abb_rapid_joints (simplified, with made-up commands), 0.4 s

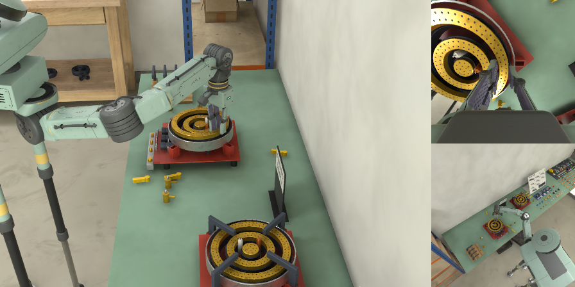R joints 27 108 -82 85 107 -99 2, 750 168 122, 0 0 -100, 86 -51 0, 20. Torso joints 618. Base. Camera 1027 -1223 1005, -17 81 -56, 98 19 -1
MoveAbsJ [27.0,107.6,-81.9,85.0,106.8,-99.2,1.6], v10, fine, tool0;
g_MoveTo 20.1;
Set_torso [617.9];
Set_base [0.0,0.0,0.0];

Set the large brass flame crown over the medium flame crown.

MoveAbsJ [27.1,106.8,-82.0,85.2,106.7,-98.9,1.5], v20, fine, tool0;
g_MoveTo 0.2;
Set_base [0.1,0.1,0.0];
